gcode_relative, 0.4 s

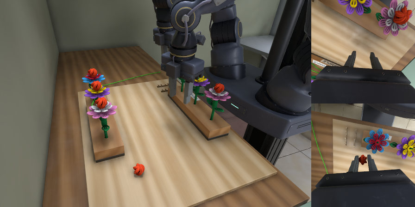R 363 -146 176, -11 -3 -99, -25 97 0, 26. L 426 76 153, -6 -5 -100, -39 92 -2, 43. Base. Camera 681 512 432, -32 -79 -53, -93 37 2

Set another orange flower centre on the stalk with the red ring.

T1 G91 G1 X-13.4 Y4.4 Z11.3 A0.0 B0.0 C0.0 S24.7
T2 G91 G1 X74.7 Y51.6 Z-39.0 A0.9 B-1.5 C-16.9 S43.1
